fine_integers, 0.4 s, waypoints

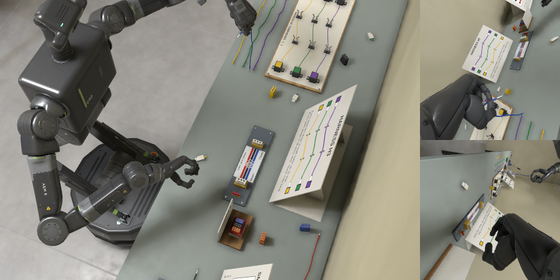R 496 -115 152, 87 0 -50, -1 100 -1, 8, tips 17 31 106, 18 63 108, 6 43 74, -10 40 66, -22 39 60. L 453 427 292, 13 13 -98, -82 57 -3, 0, tips 18 -37 107, 19 -52 108, 6 -45 62, -10 -43 56, -22 -42 51. Base. Camera 862 -722 1724, -21 43 -88, 92 39 -4
49645,-11477,15168,-103,20947,-13,762,1732,3064,10615,1773,6319,10750,606,4333,7419,-991,4010,6616,-2156,3863,6004,45349,42734,29174,-13773,26269,860,0,1809,-3699,10675,1906,-5165,10834,640,-4501,6240,-1012,-4335,5554,-2194,-4215,5082,0,0,0

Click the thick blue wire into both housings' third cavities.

49671,-11499,15154,-113,20950,-18,795,1735,3045,10625,1705,6339,10733,597,4339,7497,-1018,3996,6560,-2133,3864,6013,46579,34448,33238,-10323,25681,1426,0,1813,-4602,10162,2104,-4271,10221,638,-4482,6263,-1026,-4366,5534,-2155,-4213,5080,0,-1,0
